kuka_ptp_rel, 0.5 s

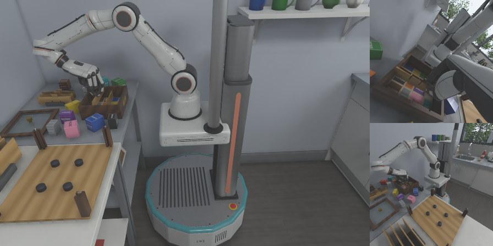R joints 6 34 80 -63 147 117, 506 -78 888, -16 0 -99, -99 3 16, 0, tips 21 55 176, 33 74 178, 8 75 177, -14 61 80, -31 59 72. Torso joints 394. Base. Camera 106 1062 1441, -3 -83 -55, -100 5 -1

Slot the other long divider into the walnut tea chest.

PTP_REL {A1 -0.11, A2 1.80, A3 -0.41, A4 0.26, A5 -0.30, A6 0.30}
